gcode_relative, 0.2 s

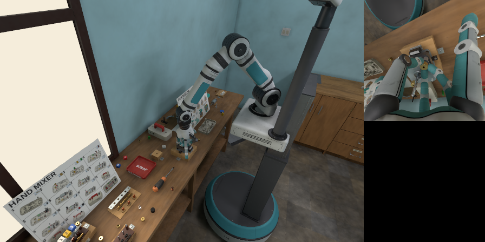R 399 288 121, -1 -14 -99, 97 25 -4, 14, tips 0 -16 146, 102 -33 139, 9 11 146, -9 13 147, -102 -33 137. Base. Camera -21 1062 958, 40 -69 -60, -86 -51 2

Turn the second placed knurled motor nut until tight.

G91 G1 X-0.2 Y-0.9 Z0.0 A-0.1 B0.0 C-1.5 S15.7
M100 (thumb) 0.0 -1.1 1.1
M100 (middle) -0.4 1.3 0.2
M100 (ring) -1.9 1.7 0.4
